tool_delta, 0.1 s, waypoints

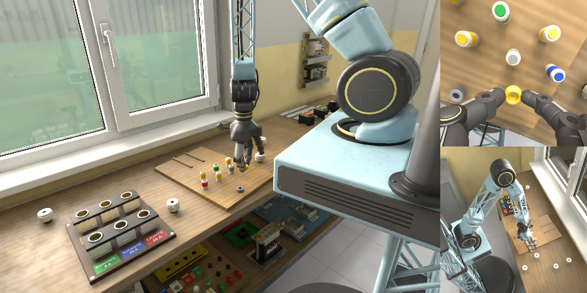R 68 473 877, 0 100 0, 44 0 90, 20, tips 0 -24 176, 30 111 167, 0 20 178, -30 110 168. Camera 544, -2 41 91, 100 5 0

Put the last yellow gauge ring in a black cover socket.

R507491475500500501486t500505499i500494503m500493498r500494503
